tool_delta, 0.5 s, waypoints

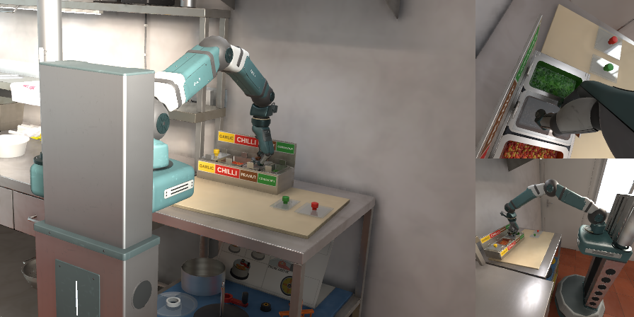R 89 496 1902, -37 80 48, 49 60 -63, 0, tips 40 50 118, 21 42 64, 5 43 114. Base. Camera 1395, 1 25 97, 100 -5 0

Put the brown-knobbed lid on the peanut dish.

R501499501500500500500t492502500i500499501m500500500 B500500500
